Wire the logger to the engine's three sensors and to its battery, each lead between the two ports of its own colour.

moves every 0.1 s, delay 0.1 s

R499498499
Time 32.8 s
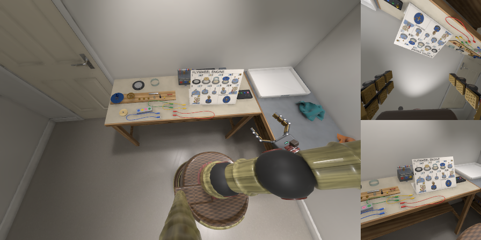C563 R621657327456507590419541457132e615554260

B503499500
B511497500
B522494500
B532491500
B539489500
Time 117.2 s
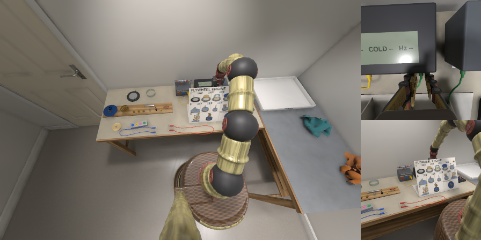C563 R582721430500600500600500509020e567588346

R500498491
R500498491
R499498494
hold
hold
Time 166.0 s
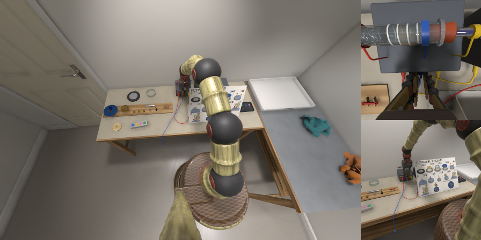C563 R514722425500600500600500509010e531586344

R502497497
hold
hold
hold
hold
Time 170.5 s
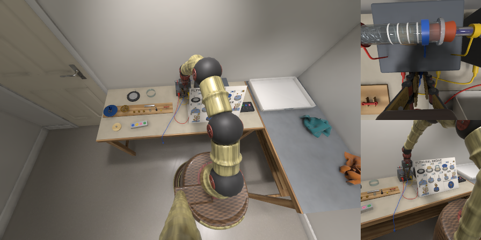C563 R515721425500600500600500509010e532586342

hold
hold
hold
hold
hold
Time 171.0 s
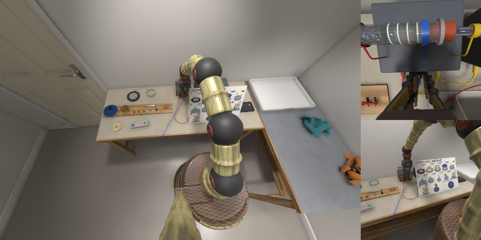C563 R515721425500600500600500509010e532586342

hold
hold
hold
hold
hold
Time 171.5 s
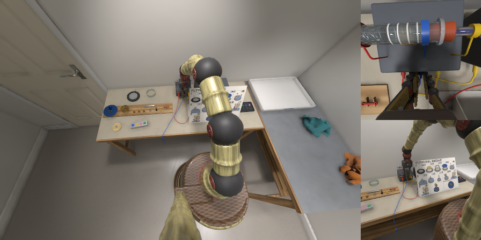C563 R515721425500600500600500509010e532586342

hold
hold
hold
hold
hold
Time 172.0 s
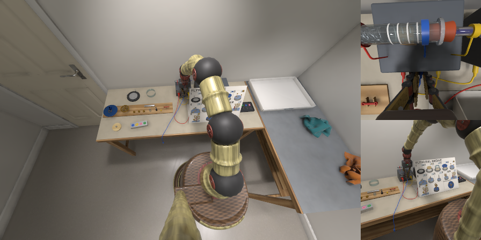C563 R515721425500600500600500509010e532586342

hold
hold
hold
hold
hold
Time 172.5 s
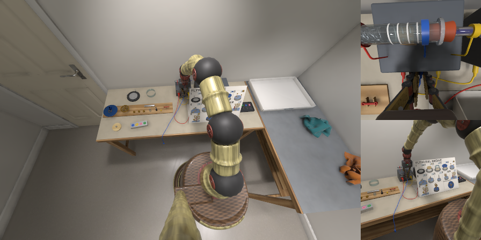C563 R515721425500600500600500509010e532586342

hold
hold
hold
hold
hold
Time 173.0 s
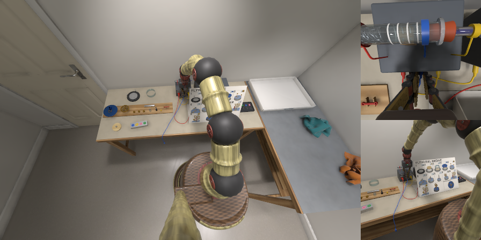C563 R515721425500600500600500509010e532586342

hold
hold
hold
hold
hold
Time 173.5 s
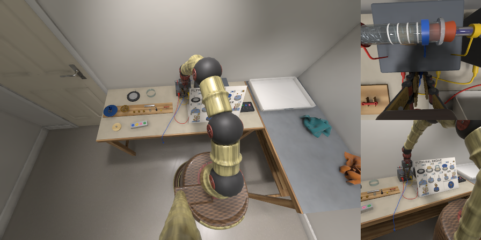C563 R515721425500600500600500509010e532585342

hold
hold
hold
hold
hold
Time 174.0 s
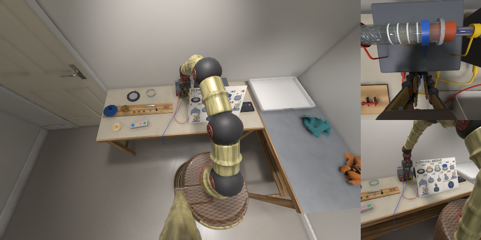C563 R515721425500600500600500509010e532585342

hold
hold
hold
hold
hold
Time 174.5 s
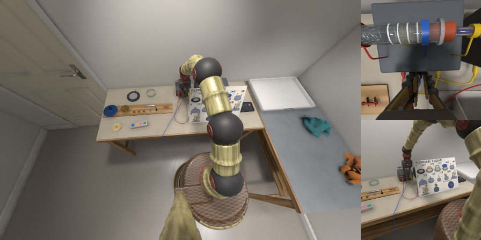C563 R515721425500600500600500509010e532585342

hold
hold
hold
hold
hold
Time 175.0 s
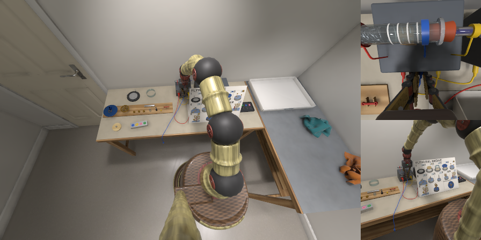C563 R515721425500600500600500509010e532585342

hold
hold
hold
hold
hold
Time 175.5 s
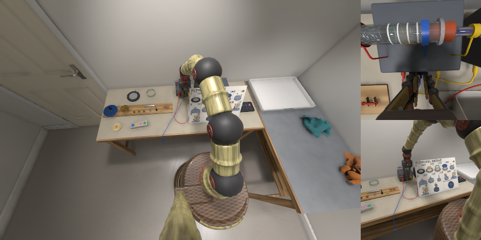C563 R515721425500600500600500509010e532585342

hold
hold
hold
hold
hold
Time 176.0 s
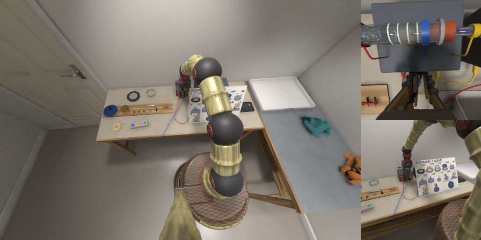C563 R515721425500600500600500509010e532585342

hold
hold
hold
hold
hold
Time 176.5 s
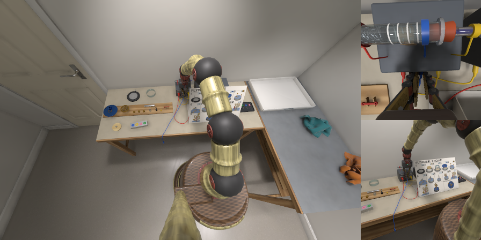C563 R515721425500600500600500509010e532585342

hold
hold
hold
hold
hold
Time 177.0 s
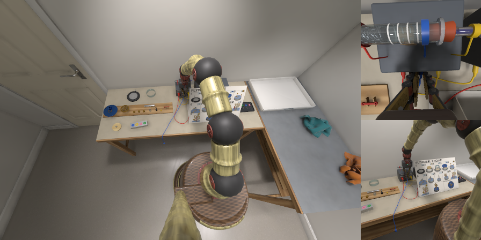C563 R515721425500600500600500509010e532585342

hold
hold
hold
hold
hold
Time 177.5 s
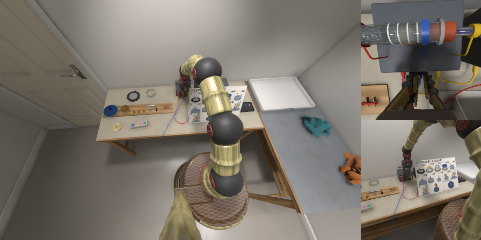C563 R515721425500600500600500509010e532585342

hold
hold
hold
hold
hold
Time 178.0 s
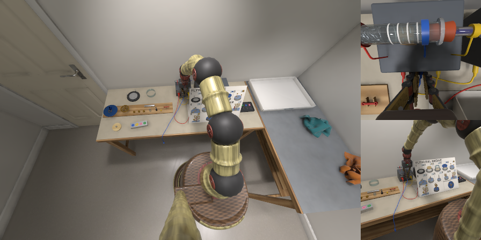C563 R515721425500600500600500509010e532585342

hold
hold
hold
hold
hold
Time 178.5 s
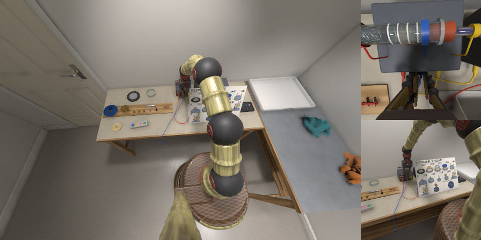C563 R515721425500600500600500509010e532585342

hold
hold
hold
hold
hold
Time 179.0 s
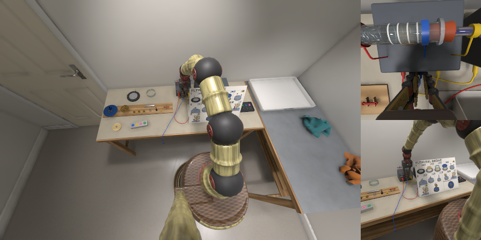C563 R515721425500600500600500509010e532585342

hold
hold
hold
hold
hold
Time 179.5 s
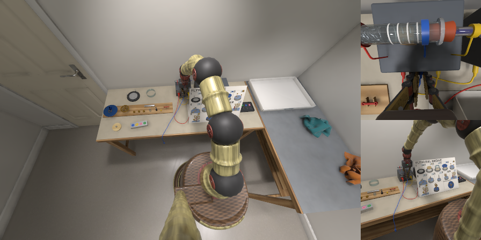C563 R515721425500600500600500509010e532585342

hold
hold
hold
hold
hold
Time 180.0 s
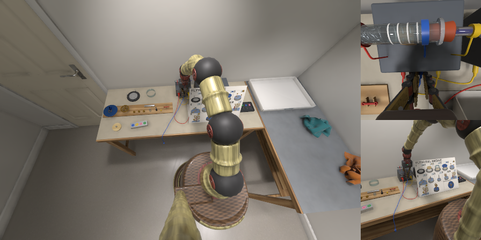C563 R515721425500600500600500509010e532585342

hold
hold
hold
hold
hold
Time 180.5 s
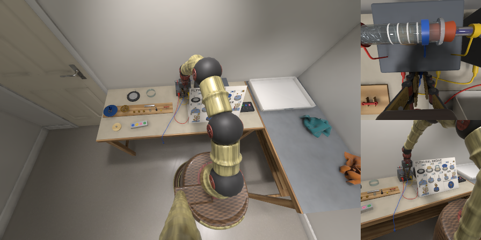C563 R515721425500600500600500509010e532585342

R501498498
R501498500500500500516
hold
hold
hold
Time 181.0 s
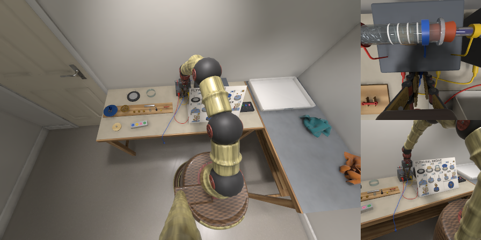C563 R515721425500600500600500509010e531586343

hold
hold
hold
hold
R501496498
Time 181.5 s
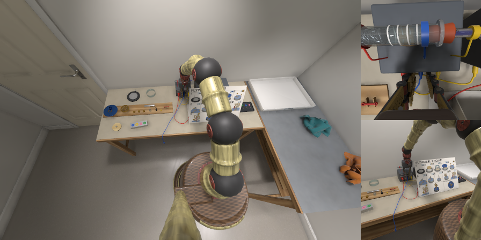C563 R515721426500600500600500509026e531586343

R501488498
R498478497501499501500
R488469487504491501500
R476466475508482501500
R465470465514472501500
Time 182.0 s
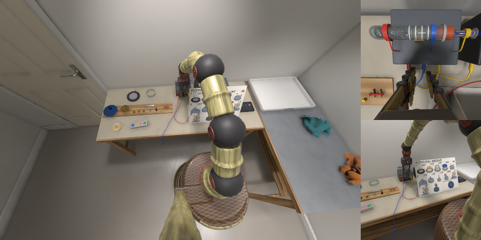C563 R509711420499600506598500522026e530575334

R460476462519465501500
R461483461522461500500
R465487462521459498500
R469491459517458494500
R471494457512457491500
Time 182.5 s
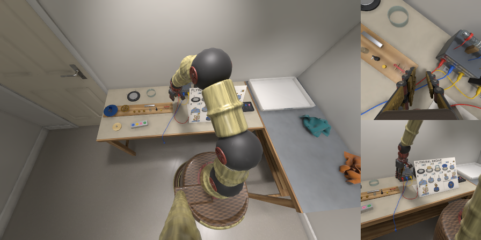C563 R489702402486592535560480577026e525558313

R474498454507457488500
R478501452504457486500
R482504450503457485500
R486507449502456485500
R489509447501456485500
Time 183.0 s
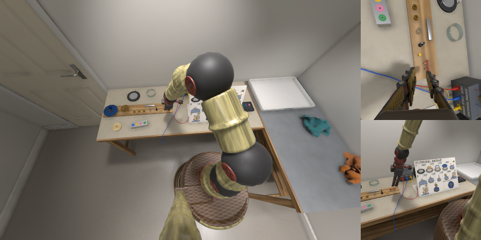C563 R478704377482593531482466592026e522554302

R491512444499456485500
R492515441497457486500
R492517441494459486500
R493519444490465486500
R494520451487473487500
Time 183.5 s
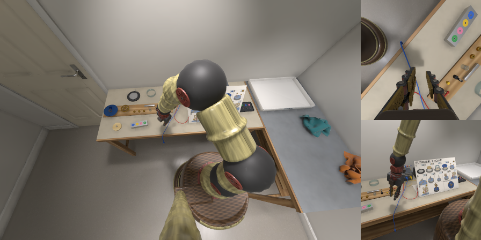C563 R473712348491599513418485555026e515554296

R497522464489484490500
R498522477493492494500
R500520488496498497500
R501515495498500499500
R502507499
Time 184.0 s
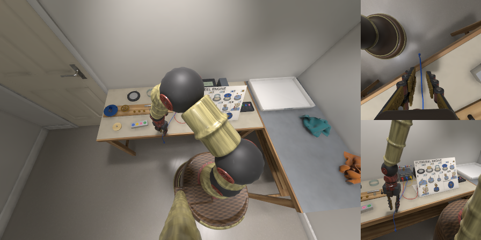C563 R472723337501600500409500542026e506561300

hold
hold
hold
R500499499500500500494
R500501499
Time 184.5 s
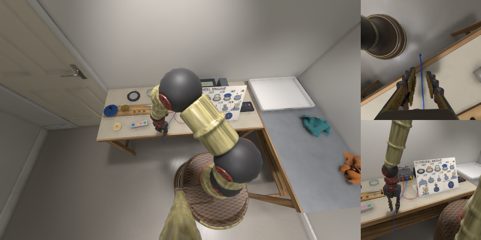C563 R472724337500600500409500542026e506562301

R500502499
R501503499
R501503500
R501503500
R500503499
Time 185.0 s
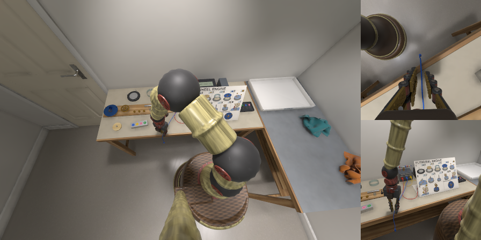C563 R472727337501600500409501542020e505563302

R500503499
R500503499
R501503499
R501503499
R501503499
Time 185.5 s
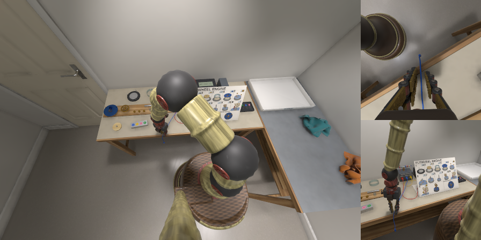C563 R472729337500600500409500542020e503565303

R501503499
R501502499
R501498499
hold
hold
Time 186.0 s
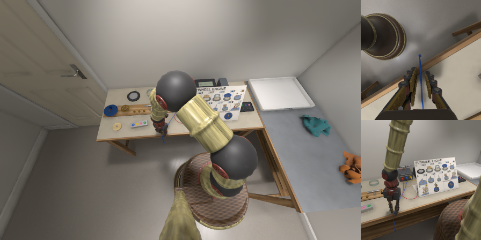C563 R472730337501600500409501542020e503566303

hold
hold
hold
R501499499500500500480
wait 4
R501498499
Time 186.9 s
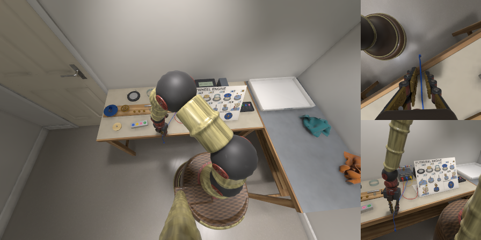C563 R472730337501600500409501542012e503566303

hold
hold
hold
hold
R501497500
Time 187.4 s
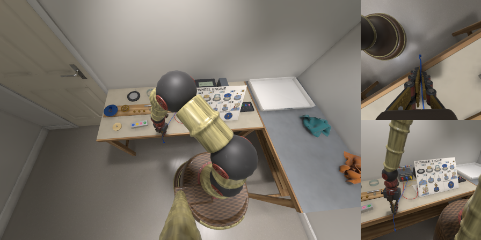C563 R472730337501600500409501542002e503566303

R502491500
R503488500
R503491500
hold
R500498500
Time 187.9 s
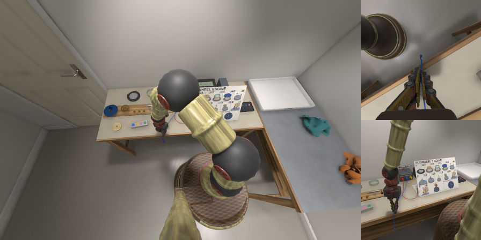C563 R472727337501600500409501542002e505564302

hold
hold
R501498499500500501500
hold
hold
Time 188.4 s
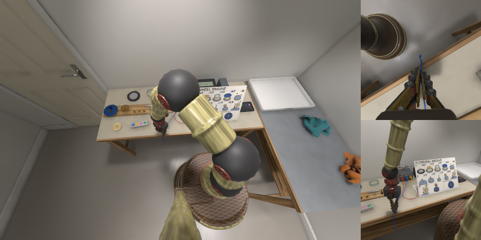C563 R472727337500600500409500542002e505563302

hold
hold
hold
hold
R503491499
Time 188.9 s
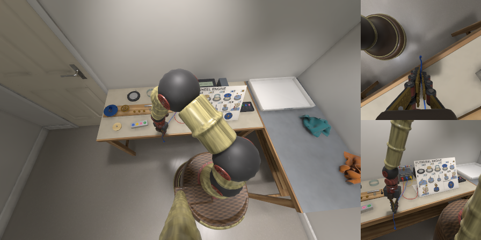C563 R472727337500600500409500542002e505563302

R506483500
R509473501
R513466500
R514460501
R515457501
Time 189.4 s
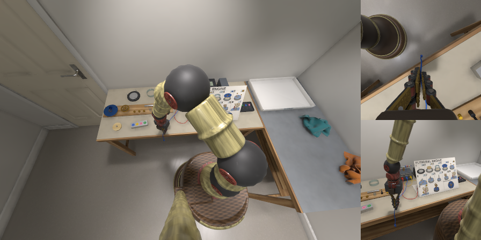C563 R476715338499600500409499542002e514554295

R514456503
R513457504
R510457507
R506457511500502499500
R499459516500512499500
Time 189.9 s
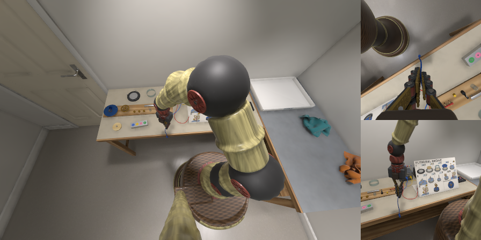C563 R482691341499600500410499543002e525543286

R493464519499523500500
R488473521499532500500
R485481522499536500500
R482487521500538500500
R481490520500538500500
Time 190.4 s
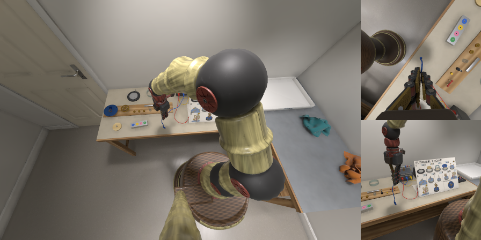C563 R476679351500600499440501580002e524542288

R482493519500534500500
R483494518500530501500
R484496516501525501500
R486497514501519500500
R489498510500511500500
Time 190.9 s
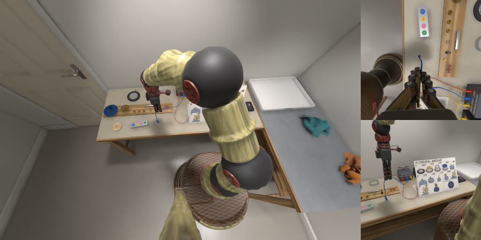C563 R467676361500600500491500600002e519545294

R493498506500505501500
R497498503
hold
hold
hold
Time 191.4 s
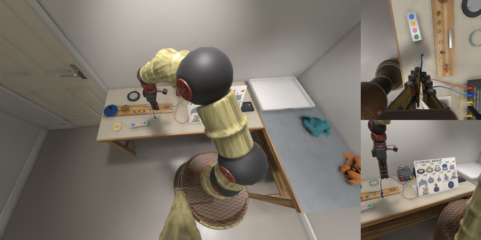C563 R464676364500600500498500600002e518546295

hold
hold
hold
hold
hold
